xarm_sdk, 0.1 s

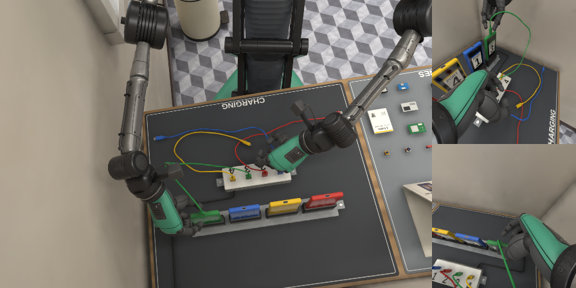R 647 -133 190, -22 50 -84, 98 12 -18, 14, tips 15 27 124, 15 67 125, 7 44 70, -10 41 65, -21 39 58. L 445 9 128, -46 -47 -75, -82 54 16, 8, tips 17 -31 106, 18 -64 108, 6 -43 74, -10 -40 66, -21 -39 60. Base. Camera 771 2 1021, -34 -13 -93, -10 99 -10
right.set_servo_cartesian([646.7, -133.4, 189.9, -167.7, -30.7, 90.4])
right.set_gripper_position(121)
right.move_thumb(15.1, 26.8, 124.1)
right.move_index(15.5, 67.2, 125.3)
right.move_middle(6.6, 43.8, 70.0)
right.move_ring(-10.0, 40.5, 64.8)
right.move_little(-21.3, 39.0, 58.5)
left.set_servo_cartesian([444.7, 9.1, 128.4, 168.1, -39.8, -115.7])
left.set_gripper_position(70)
left.move_thumb(17.3, -30.5, 105.9)
left.move_index(17.8, -63.6, 107.5)
left.move_middle(6.4, -43.2, 73.5)
left.move_ring(-9.7, -40.1, 66.0)
left.move_little(-21.2, -38.9, 59.7)
base.move(0.0, 0.0, 0.0)

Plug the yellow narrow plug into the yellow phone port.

right.set_servo_cartesian([648.7, -142.0, 206.3, -166.5, -28.2, 89.3])
right.set_gripper_position(118)
right.move_thumb(15.1, 27.0, 123.9)
right.move_index(14.7, 66.7, 125.1)
right.move_middle(6.6, 44.6, 71.4)
right.move_ring(-10.1, 40.2, 66.0)
right.move_little(-21.4, 38.9, 59.8)
left.set_servo_cartesian([416.6, 7.4, 117.5, 171.5, -30.7, -115.2])
left.set_gripper_position(54)
left.move_thumb(17.3, -30.5, 106.9)
left.move_index(17.8, -63.6, 108.5)
left.move_middle(6.4, -43.2, 74.5)
left.move_ring(-10.7, -40.1, 66.0)
left.move_little(-20.2, -38.9, 59.7)
